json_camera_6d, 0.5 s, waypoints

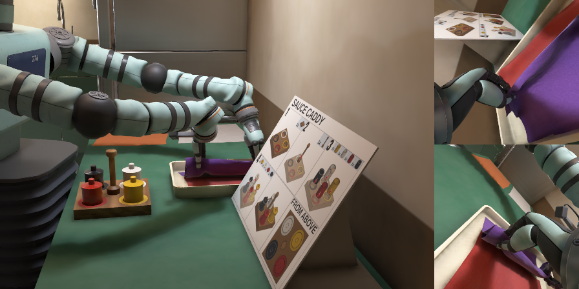R -50 51 1288, -3 91 40, -5 -41 91, 0, tips 13 28 106, 18 40 105, 2 39 106. L 113 46 1315, 19 90 39, -36 -31 88, 0, tips 17 -35 103, 18 -48 103, 5 -38 105. Base. Camera 483, 1 -96 -29
{"right": {"position": [-0.050, 0.051, 1.288], "rotation": [-0.998, -0.005, -0.055, -0.049, -0.405, 0.913], "gripper": 0.000, "thumb": [0.013, 0.028, 0.106], "index": [0.018, 0.040, 0.105], "middle": [0.002, 0.039, 0.106]}, "left": {"position": [0.113, 0.046, 1.315], "rotation": [-0.916, 0.303, -0.263, -0.355, -0.310, 0.882], "gripper": 0.000, "thumb": [0.017, -0.035, 0.103], "index": [0.018, -0.048, 0.103], "middle": [0.005, -0.038, 0.105]}, "base": [0.000, 0.000, 0.000]}

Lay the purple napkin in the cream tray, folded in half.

{"right": {"position": [-0.046, 0.077, 1.264], "rotation": [-0.998, -0.006, -0.056, -0.049, -0.404, 0.913], "gripper": 0.000, "thumb": [0.015, 0.051, 0.098], "index": [0.016, 0.028, 0.099], "middle": [0.004, 0.032, 0.102]}, "left": {"position": [0.118, 0.072, 1.291], "rotation": [-0.915, 0.305, -0.263, -0.356, -0.310, 0.882], "gripper": 0.000, "thumb": [0.015, -0.048, 0.098], "index": [0.017, -0.042, 0.101], "middle": [0.004, -0.032, 0.101]}, "base": [0.000, 0.000, 0.000]}
